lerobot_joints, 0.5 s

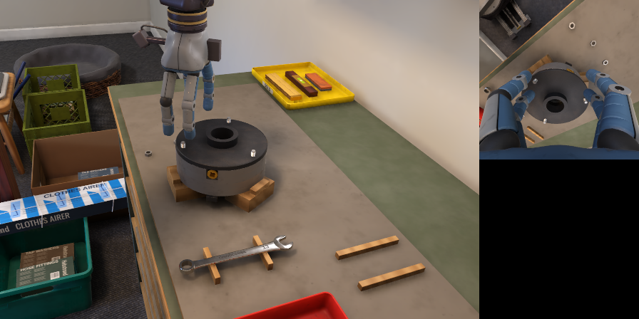R joints -29 20 100 0 61 -28, 776 252 139, -1 0 -100, 55 84 0, 87, tips 19 -51 149, 18 51 149, -18 51 149, -18 -52 149. Torso joints 293. Base. Camera 617 -377 483, 31 77 -56, 94 -35 4
{"j1.pos": -28.6, "j2.pos": 19.6, "j3.pos": 99.8, "j4.pos": 0.3, "j5.pos": 60.8, "j6.pos": -28.4, "grip.pos": 69, "thumb_x.pos": 18.7, "thumb_y.pos": -51.5, "thumb_z.pos": 149.5, "index_x.pos": 18.4, "index_y.pos": 51.1, "index_z.pos": 149.4, "middle_x.pos": -18.4, "middle_y.pos": 50.9, "middle_z.pos": 149.4, "ring_x.pos": -18.4, "ring_y.pos": -51.9, "ring_z.pos": 149.3, "t1.pos": 293.1, "forward.pos": 0.0, "left.pos": 0.0, "turn_left.pos": 0.0}

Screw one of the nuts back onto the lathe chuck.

{"j1.pos": -28.6, "j2.pos": 19.6, "j3.pos": 99.8, "j4.pos": 0.3, "j5.pos": 60.8, "j6.pos": -28.4, "grip.pos": 100, "thumb_x.pos": 18.7, "thumb_y.pos": -74.7, "thumb_z.pos": 146.2, "index_x.pos": 18.4, "index_y.pos": 74.1, "index_z.pos": 146.4, "middle_x.pos": -18.4, "middle_y.pos": 73.9, "middle_z.pos": 147.0, "ring_x.pos": -18.4, "ring_y.pos": -73.9, "ring_z.pos": 146.3, "t1.pos": 293.1, "forward.pos": 0.0, "left.pos": 0.0, "turn_left.pos": 0.0}
